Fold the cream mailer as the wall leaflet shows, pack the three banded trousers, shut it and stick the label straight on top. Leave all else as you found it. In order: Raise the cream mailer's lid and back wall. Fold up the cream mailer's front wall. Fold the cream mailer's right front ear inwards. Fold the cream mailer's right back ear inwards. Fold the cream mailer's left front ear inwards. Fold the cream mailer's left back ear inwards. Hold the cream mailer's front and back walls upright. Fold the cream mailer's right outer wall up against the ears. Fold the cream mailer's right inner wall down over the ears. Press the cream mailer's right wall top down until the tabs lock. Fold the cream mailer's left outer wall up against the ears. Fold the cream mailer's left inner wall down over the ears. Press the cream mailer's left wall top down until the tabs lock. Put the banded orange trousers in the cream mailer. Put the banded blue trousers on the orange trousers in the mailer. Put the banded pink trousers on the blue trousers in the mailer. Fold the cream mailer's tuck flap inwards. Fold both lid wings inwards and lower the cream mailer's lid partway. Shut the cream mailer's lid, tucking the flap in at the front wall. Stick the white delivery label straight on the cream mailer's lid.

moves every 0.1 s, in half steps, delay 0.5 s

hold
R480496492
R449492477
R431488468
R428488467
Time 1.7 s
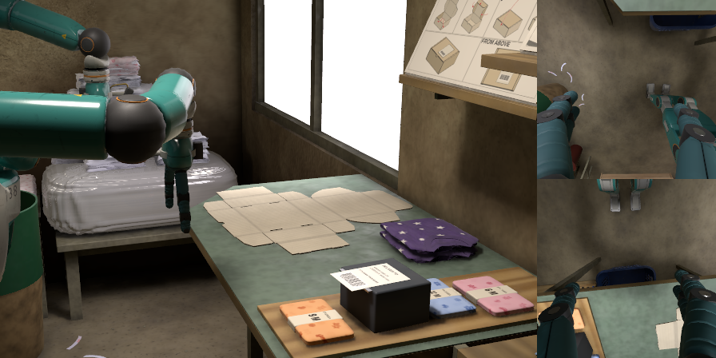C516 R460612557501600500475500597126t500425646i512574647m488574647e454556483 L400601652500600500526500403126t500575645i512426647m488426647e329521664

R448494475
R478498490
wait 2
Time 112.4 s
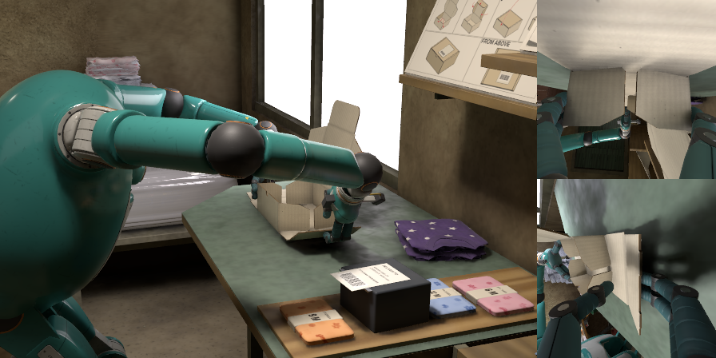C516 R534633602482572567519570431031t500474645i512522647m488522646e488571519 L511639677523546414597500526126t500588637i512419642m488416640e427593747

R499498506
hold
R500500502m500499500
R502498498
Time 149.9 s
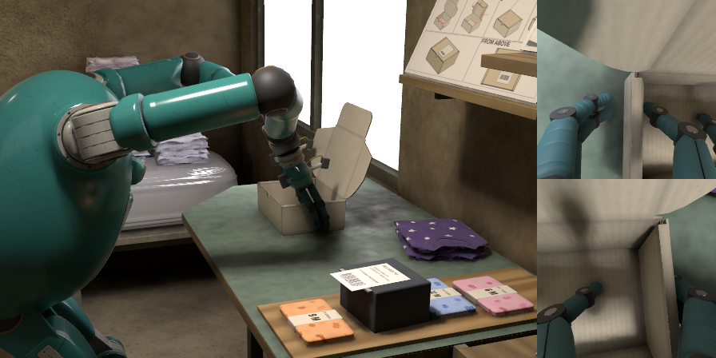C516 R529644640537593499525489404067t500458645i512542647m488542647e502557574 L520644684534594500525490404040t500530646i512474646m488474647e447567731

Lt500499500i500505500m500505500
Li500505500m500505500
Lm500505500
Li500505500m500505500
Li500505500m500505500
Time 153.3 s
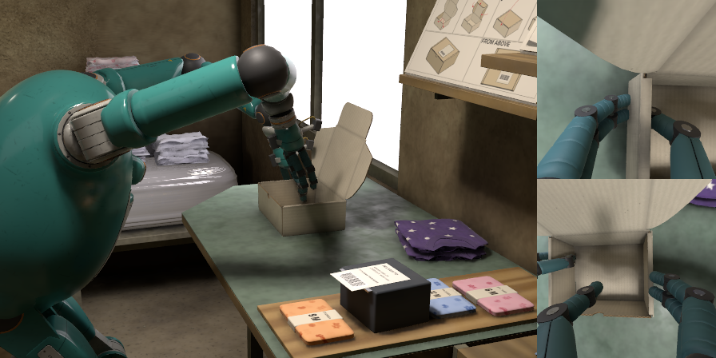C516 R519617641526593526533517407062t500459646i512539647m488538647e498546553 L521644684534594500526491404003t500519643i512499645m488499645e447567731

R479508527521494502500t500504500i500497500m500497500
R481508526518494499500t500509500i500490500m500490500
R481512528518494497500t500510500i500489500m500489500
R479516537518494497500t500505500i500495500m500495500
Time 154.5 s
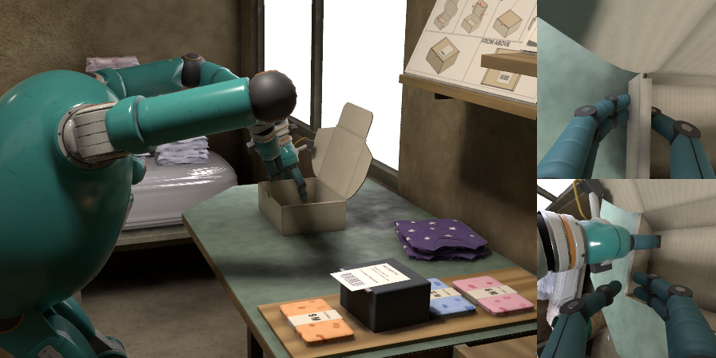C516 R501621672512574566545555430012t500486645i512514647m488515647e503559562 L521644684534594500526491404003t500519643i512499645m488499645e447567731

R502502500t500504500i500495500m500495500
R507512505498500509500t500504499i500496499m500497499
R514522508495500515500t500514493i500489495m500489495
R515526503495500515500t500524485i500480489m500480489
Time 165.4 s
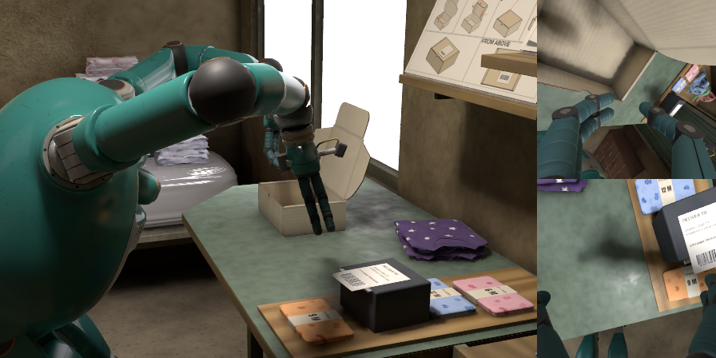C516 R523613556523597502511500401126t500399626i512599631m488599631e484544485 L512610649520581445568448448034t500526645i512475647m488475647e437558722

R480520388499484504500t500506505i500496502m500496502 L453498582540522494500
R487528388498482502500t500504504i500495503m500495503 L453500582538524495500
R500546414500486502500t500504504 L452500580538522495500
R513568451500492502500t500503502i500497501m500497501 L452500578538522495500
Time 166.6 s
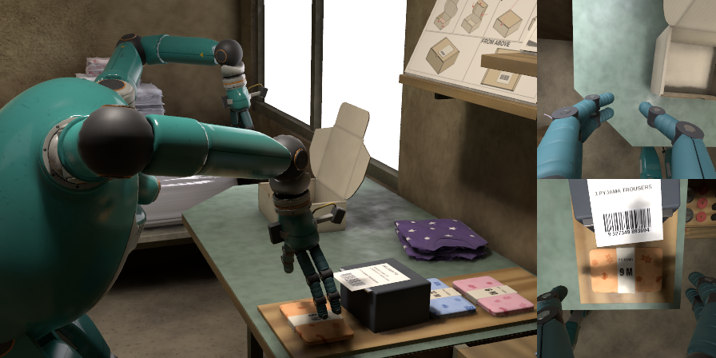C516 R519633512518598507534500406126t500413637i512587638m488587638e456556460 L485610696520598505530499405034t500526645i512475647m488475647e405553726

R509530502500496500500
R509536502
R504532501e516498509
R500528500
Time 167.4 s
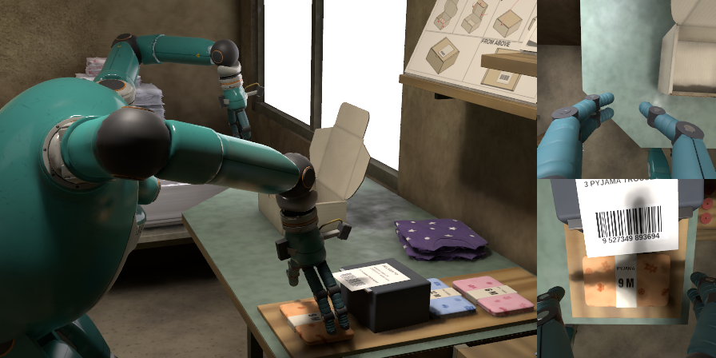C516 R521640513518598507536500407126t500410636i512589637m488589637e460556461 L484610697520598506529500404034t500526645i512475647m488475647e405553726

Rt500501501i500499501m500499501
Rt500505503i500496503m500496503
hold
Rt500505503i500495503m500495503
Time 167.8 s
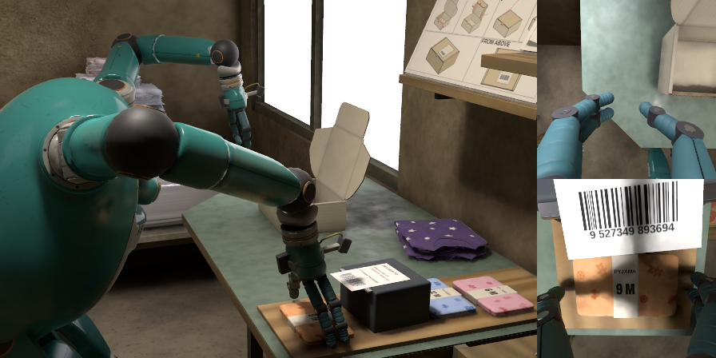C516 R521644513518598507536500407126t500410636i512589637m488589637e461556462 L484610697520598506529500404034t500526645i512475647m488475647e405553726

Ri500495503m500495503
Rt500502502i500496503m500496503
Rt500502502i500497503m500496503
Rt500503502i500496502m500496502
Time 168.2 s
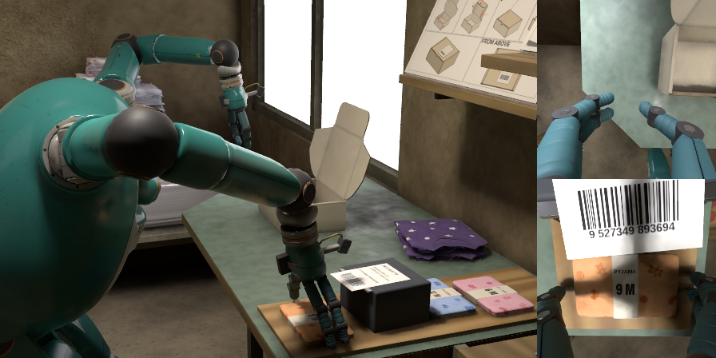C516 R521644513518598507536500407126t500412637i512587639m488587639e461556462 L484610697520598506529500404034t500526645i512475647m488475647e405553726

Rt500504503i500494503m500495503
Rt500504502i500494503m500495503
Rt500504502
Rt500500499i500496502m500494503
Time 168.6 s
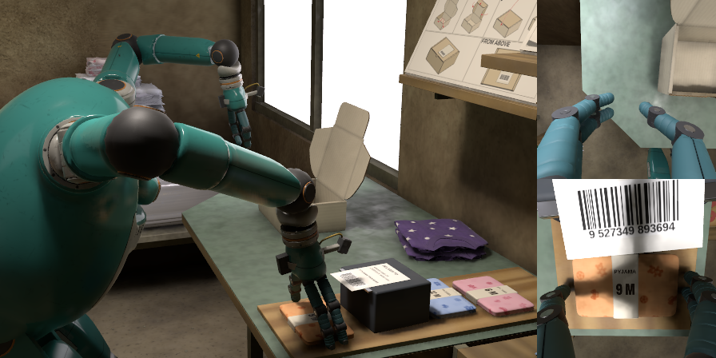C516 R521644513518598507536500407126t500416640i512582642m488582642e461556462 L484610697520598506529500404034t500526645i512475647m488475647e405553726

Rt500499499i500501499m500493502
Rm500493502
R500502502
Ri500502499m500497502
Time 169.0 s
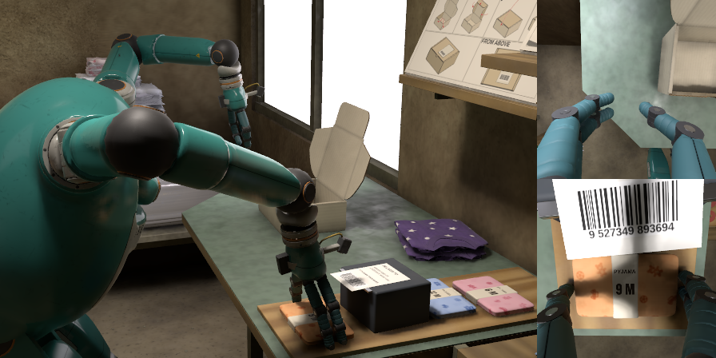C516 R521644513518598507536500407126t500420643i512577645m488579644e461556462 L484610697520598506529500404034t500526645i512475647m488475647e405553726

hold
Ri500502499
Rt500502502m500499500
Rt500506503i500498501m500497501
Rt500509504i500495502m500494502
Rt500511504i500493503m500491503
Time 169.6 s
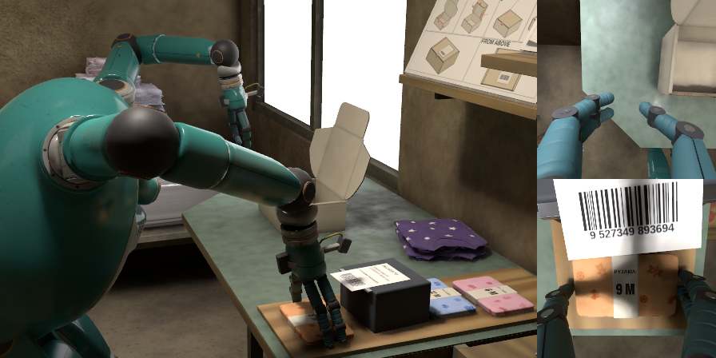C516 R521644513518598506536499407126t500419642i512579644m488577645e461556462 L484610697520598506529500404034t500526645i512475647m488475647e405553726

Rt500509504
R500494498
R500480500t500507503m500491504
R502468500t500509503i500493503m500490504
R500462500t500509504
R500472500t500510504i500492504m500489504
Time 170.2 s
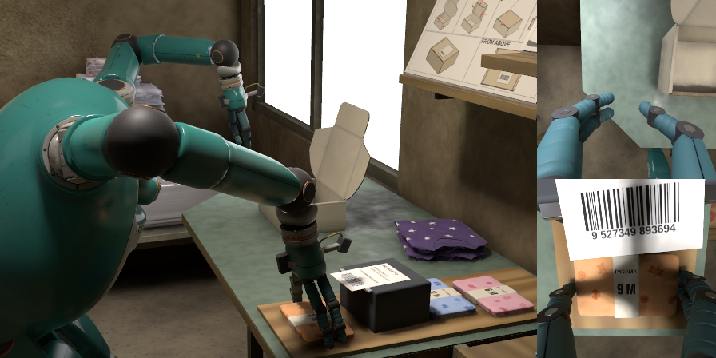C516 R521644513518598507536500407126t500423644i512577644m488577645e461556462 L484610697520598506529500404034t500526645i512475647m488475647e405553726

hold
hold
R485496529i500495502m500492503
R467492561
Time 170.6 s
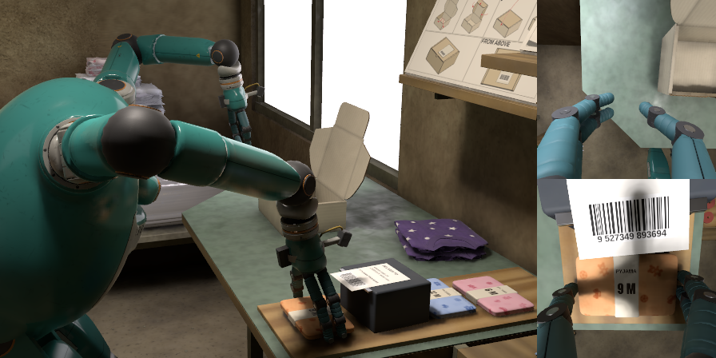C516 R521639513518598507536500407126t500425645i512575645m488574646e459556461 L484610697520598506529500404034t500526645i512475647m488475647e405553726

R460486589
R460482608
R465480615e576478557
R470476618
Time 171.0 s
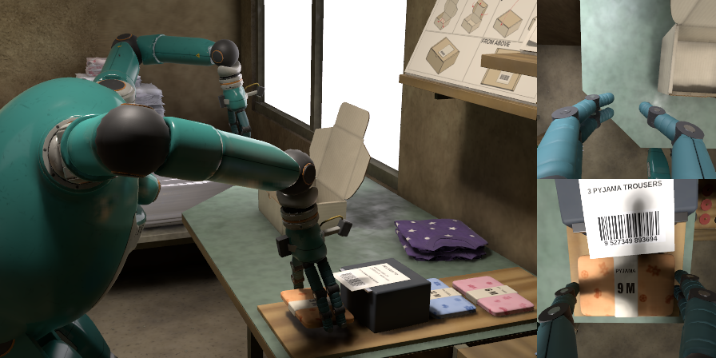C516 R520637513518598507535500406126t500426646i512573647m488572647e459555461 L484610697520598506529500404034t500526645i512475647m488475647e405553726

R476472621
R485472621500500502500
R514470613500502502500e573474604
R547472607500504500500
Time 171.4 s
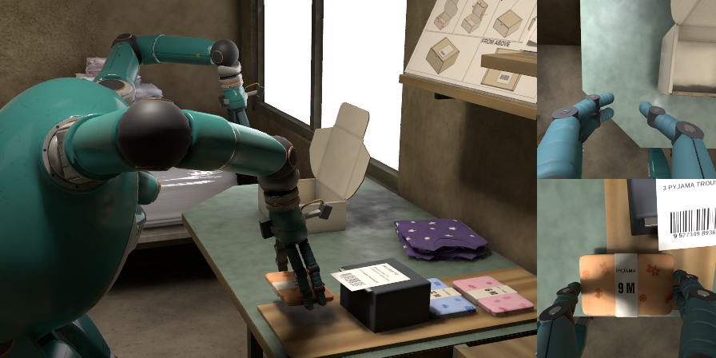C516 R512633534518598507536500407126t500428647i512572647m488571648e471553469 L484610697520598506529500404034t500526645i512475647m488475647e405553726

R568472601500506500500
R574476598502506500500
R561480604502506500500i500496501m500493502e536498603
R540484612e530498612
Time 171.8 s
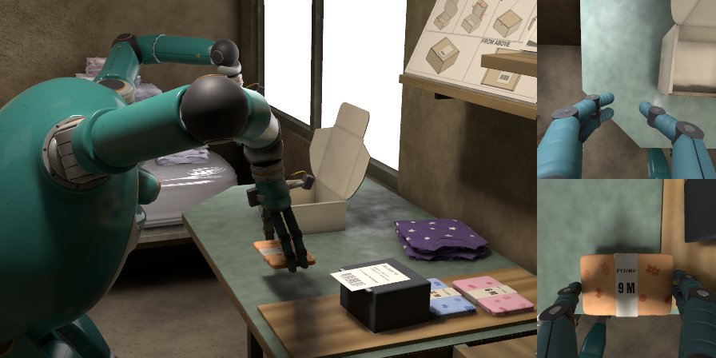C516 R508627561518598507535500407125t500429647i512571648m488570648e489547489 L484610697520598506529500404034t500526645i512475647m488475647e405553726

R515488621500502498500e521498618
R493492624502502498500
R481496624
R477496623t500506501m500494501
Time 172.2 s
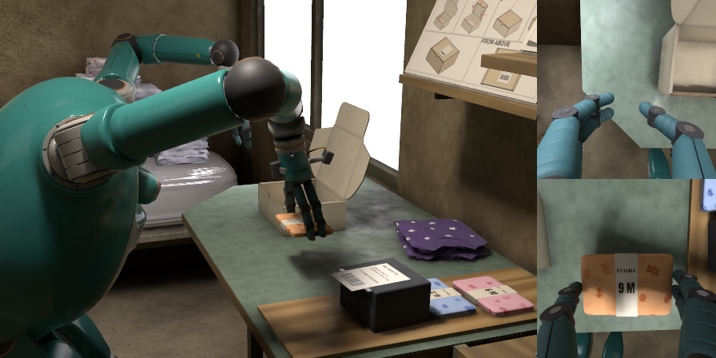C516 R522621583518598506531500405124t500429647i512571648m488570648e499546512 L484610697520598506529500404034t500526645i512475647m488475647e405553726

R474498617
R474500609
R474504599t500506501i500497501m500494501
R476508586t500507501m500493501
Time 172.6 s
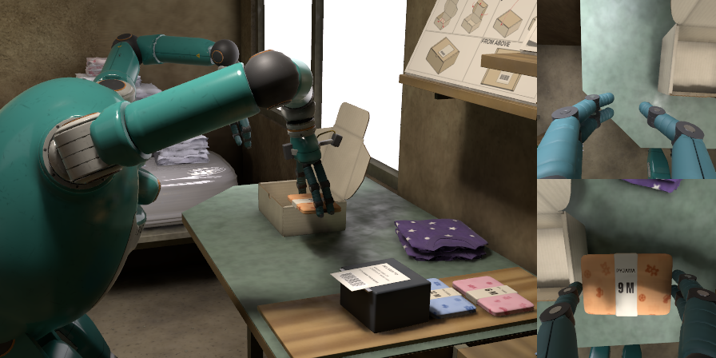C516 R524619610518598505529500404122t500430647i512570648m488569648e502547538 L484610697520598506529500404034t500526645i512475647m488475647e405553726

R481518573i500496501
R487528560
R495542540e484526542
R504554522t500508502m500492502
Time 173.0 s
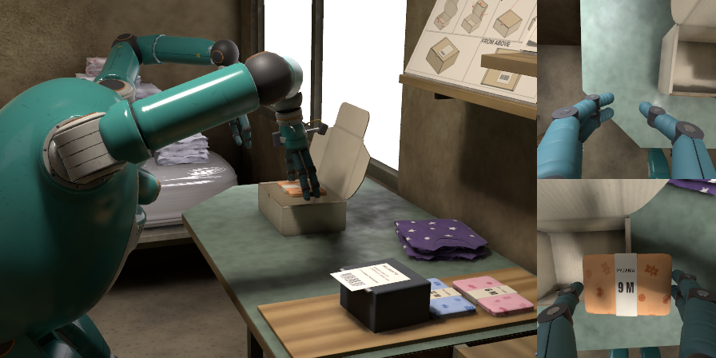C516 R519619635518598505529500404122t500430647i512570648m488568648e498550562 L484610697520598506529500404034t500526645i512475647m488475647e405553726

R512560510
R518562507
R517556505
R513550504
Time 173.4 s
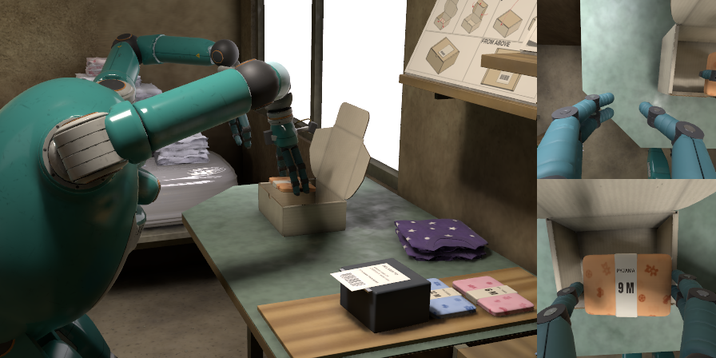C516 R515624650518598505529500404120t500431646i512569648m488567647e493556575 L484610697520598506529500404034t500526645i512475647m488475647e405553726

R506542501
R504530501
R502516500
R500510500t500505501m500494501
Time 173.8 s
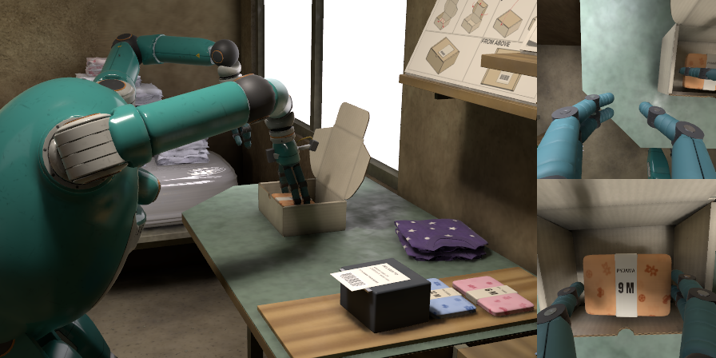C516 R518637653518598506529500404119t500432646i512568648m488567648e492565578 L484610697520598506529500404034t500526645i512475647m488475647e405553726

Rt500501500i500499500m500498500
Rt500499500i500501500m500500501
Rt500497500i500502500m500502501
Rt500496500i500503499m500503501
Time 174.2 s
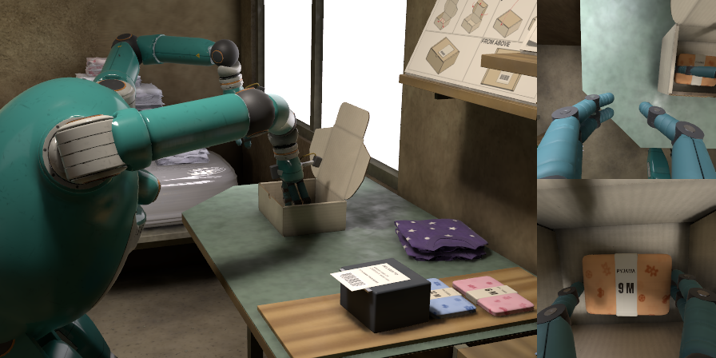C516 R519644653518598506529500404119t500432647i512569648m488567647e492569579 L484609697520598506529500404034t500526645i512475647m488475647e405553726

Rt500496500i500504498m500504499
Rt500489495i500511494m500513494
Rt500490495i500509495m500515492
Rm500515493
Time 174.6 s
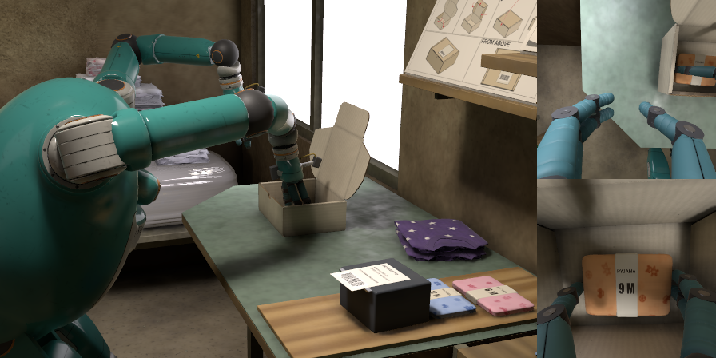C516 R519644653519598505529499404122t500430646i512570648m488568647e492569580 L484610697520598506529500404034t500526645i512475647m488475647e405553726

Ri500503498m500510494
Rm500501499
Rm500498501
Ri500501500m500496502
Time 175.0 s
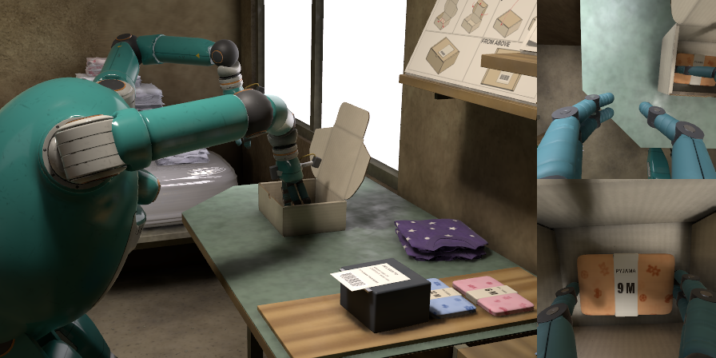C516 R519645653519598505529499404126t500423644i512577645m488576645e492569580 L484610697520598506529500404034t500526645i512475647m488475647e405553726

Rm500497502
hold
hold
hold
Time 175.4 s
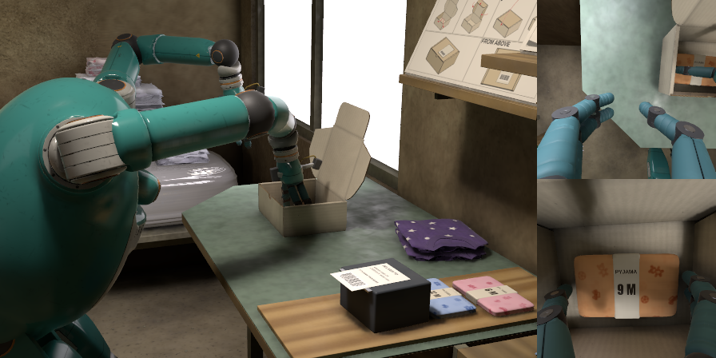C516 R519645653519598506529500404126t500417641i512581642m488585640e492569579 L484610697520598506529500404034t500526645i512475647m488475647e405553726

hold
hold
R498500502
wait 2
R500500500500502500500
R500496498
R498474498
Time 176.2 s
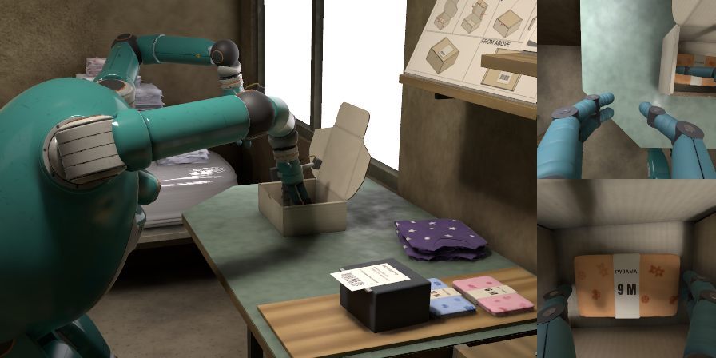C516 R519645653519598506529500404126t500417641i512582642m488582642e492569580 L484610697520598506529500404034t500526645i512475647m488475647e405553726

R493450497
R487430494
R482420491t500499500
R485418476
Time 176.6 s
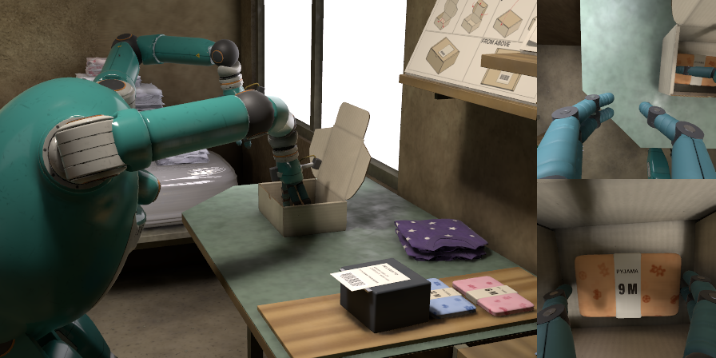C516 R519645653519598506528500404126t500417641i512582642m488582642e492569580 L484610697520598506529500404034t500526645i512475647m488475647e405553726

R494428458t500498499i500502499m500502499
R508450435
R519474417t500498498i500503498m500503498
R525492408500500498500t500498498e526472412
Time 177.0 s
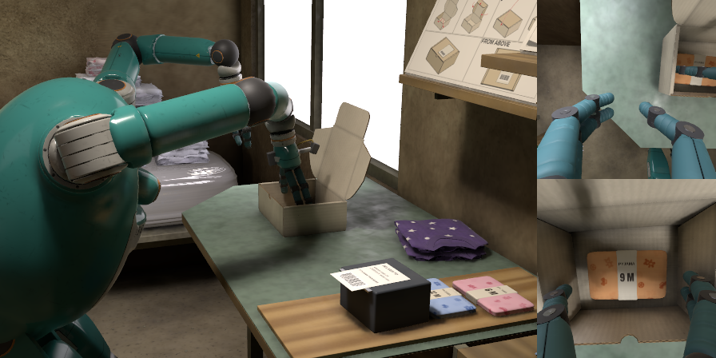C516 R516631652519598506528500404126t500417641i512582642m488582642e493560577 L484610697520598506529500404034t500526645i512475647m488475647e405553726

R527500405501500494500t500498498i500502498m500502498e520474413
R531502394500500492500t500497498i500503498m500503498e517478395
R537504377501500494500t500496497i500504497m500504497e514488383
R543502372503500493500t500497498e505490375
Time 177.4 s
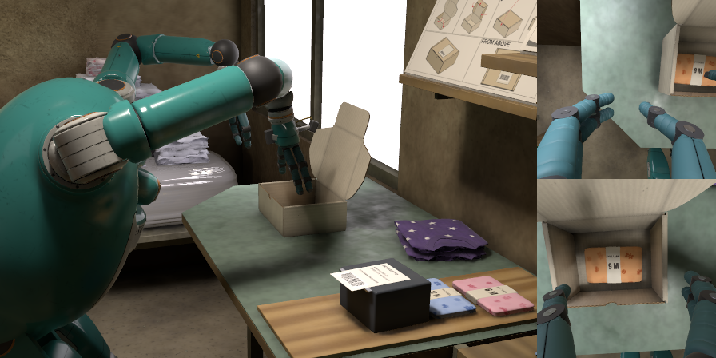C516 R517619639519598506528501404126t500415640i512584641m488584641e497550562 L484610697520598506529500404034t500526645i512475647m488475647e405553726

R547504371e497500378
R560500378499498496500e489502390
R575500390500498498500
R594500409
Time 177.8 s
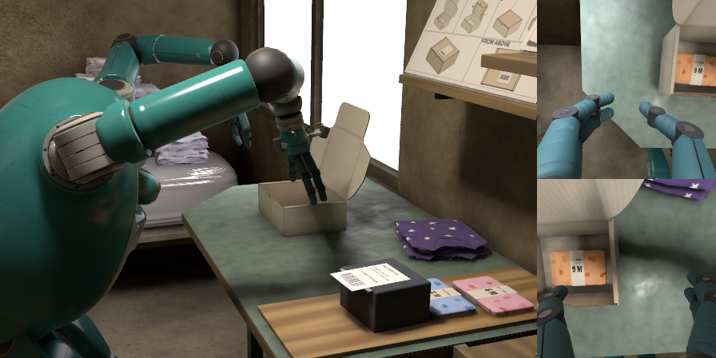C516 R525619615524597507529500404126t500412637i512587639m488587639e501545539 L484610697520598506529500404034t500526645i512475647m488475647e405553726

R611502420
R611502420500498500500
R603504413
R593512403500498498500
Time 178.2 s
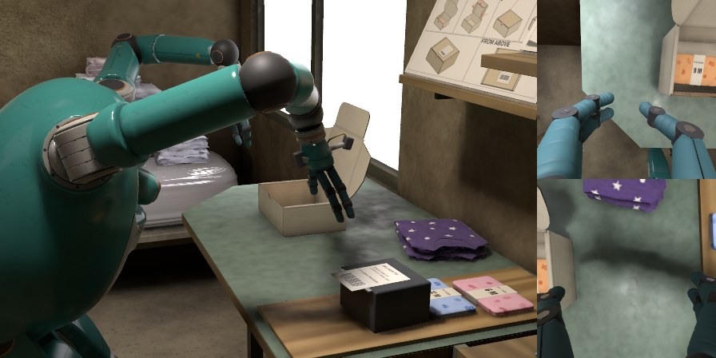C516 R538620588527596509530500404126t500410636i512589637m488589637e500546515 L484609697520598506529500404034t500526645i512475647m488475647e405553726

R580526397e497528472
R560538391e494524467
R540544390
R514544406500498498500
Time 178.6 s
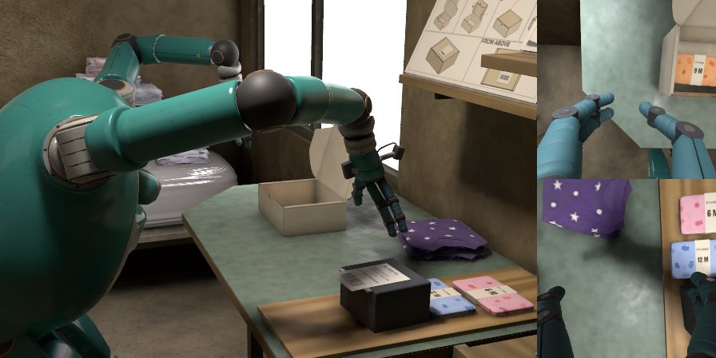C516 R561620570526596509531501405126t500410636i512589637m488589637e500553507 L484610697520598506529500404034t500526645i512475647m488475647e405553726

R496540427
R492522461500500500500
R498506488
hold
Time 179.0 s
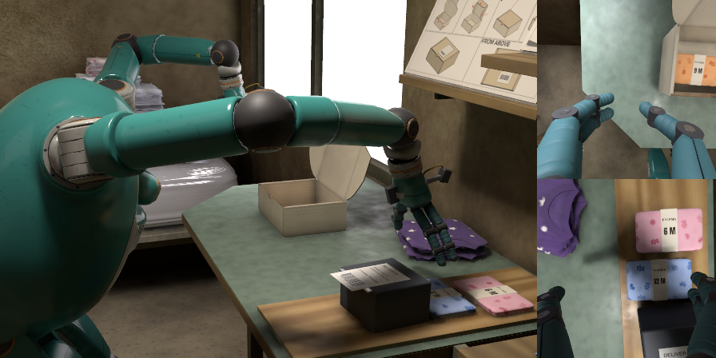C516 R575628546526596509531500405126t500410636i512589637m488589637e499559500 L484610697520598506529500404034t500526645i512475647m488475647e405553726

hold
R508518498
R518536497500498500500
R514540499
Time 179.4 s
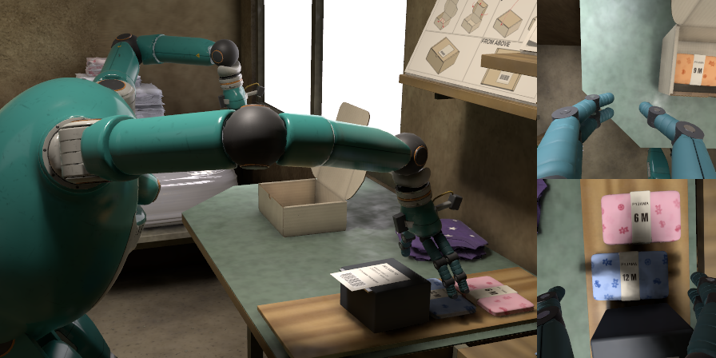C516 R574633536527596509532500405126t500410636i512589637m488589637e496562494 L484610697520598506529500404034t500526645i512475647m488475647e405553725

R506534499
R502528500
R500524500
R500514500
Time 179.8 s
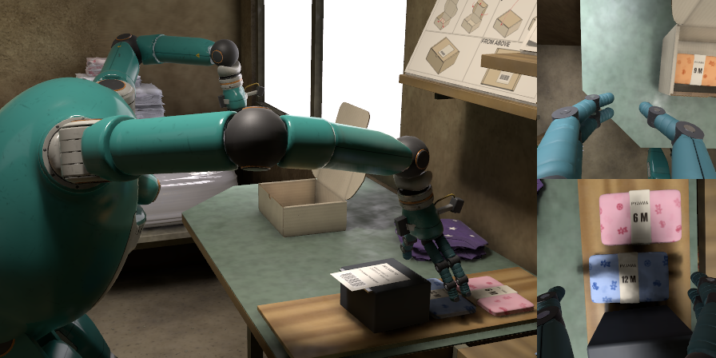C516 R576637535526596509532500405126t500410636i512589637m488589637e497564495 L484610697520598506529500404034t500526645i512475647m488475647e405553726

hold
hold
Rt500505503i500496503m500496503
Rt500506504i500495504
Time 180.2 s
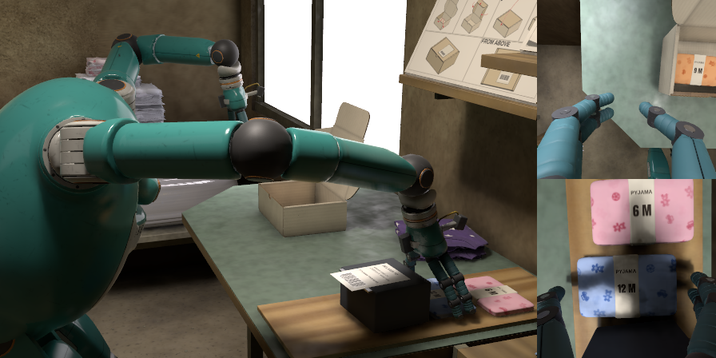C516 R577644535526596509533500406126t500410636i512589637m488589637e498568496 L484610697520598506529500404034t500526645i512475647m488475647e405553726

Rm500495504
Rt500504503i500495504m500495504
Rt500504503i500494504m500495504
Ri500493504m500493504
Rt500504502i500492504m500491504
